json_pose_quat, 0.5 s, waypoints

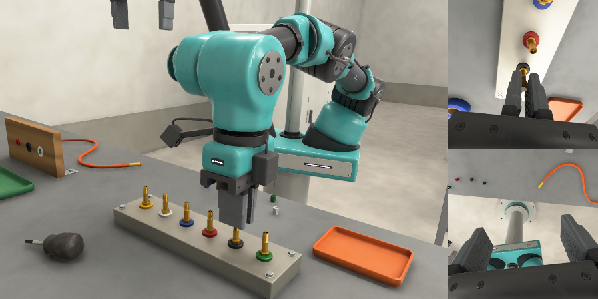R 608 -205 325, 0 0 -100, 0 -100 0, 94. L 842 88 72, -1 -1 -100, -97 24 1, 9. Camera 1256 224 288, -90 -34 -28, -36 93 3
{"right": {"position": [0.608, -0.205, 0.325], "rotation": [0.000, 1.000, 0.000, 0.000], "gripper": 0.094}, "left": {"position": [0.842, 0.088, 0.072], "rotation": [0.008, 0.618, -0.786, 0.000], "gripper": 0.009}}

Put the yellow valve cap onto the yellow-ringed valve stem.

{"right": {"position": [0.607, -0.205, 0.325]}, "left": {"position": [0.842, 0.089, 0.075], "rotation": [0.006, 0.926, -0.377, -0.004], "gripper": 0.006}}
